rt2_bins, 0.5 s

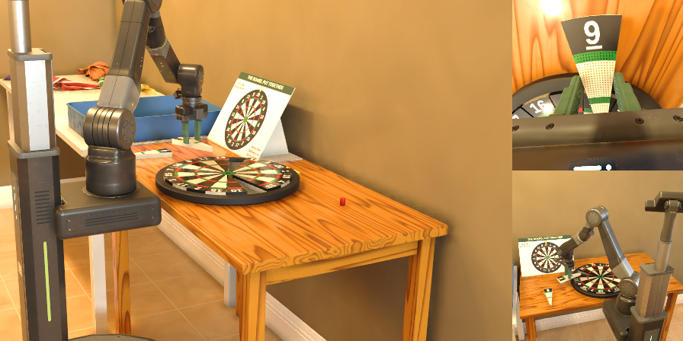R 445 301 93, 0 0 -100, 96 29 0, 40. Base. Camera -535 -2010 700, 45 85 -28, 88 -47 2

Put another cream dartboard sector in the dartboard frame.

0 158 79 128 128 128 53 185 128 128 128
